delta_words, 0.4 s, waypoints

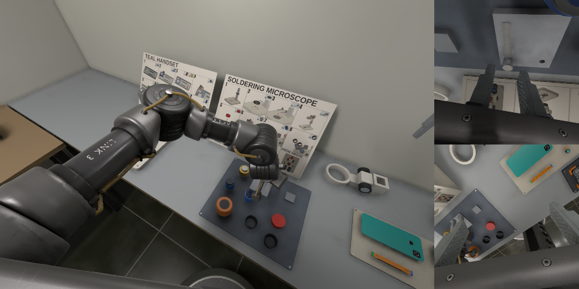R 447 255 211, 0 100 0, 55 0 -84, 110. L 201 579 350, 36 86 36, -71 0 70, 30. Base. Head 7 48. Camera 1425, 0 75 66, 100 0 0

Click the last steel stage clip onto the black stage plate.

R right 0 L left 1 down 13 tipaway 0 B500500500
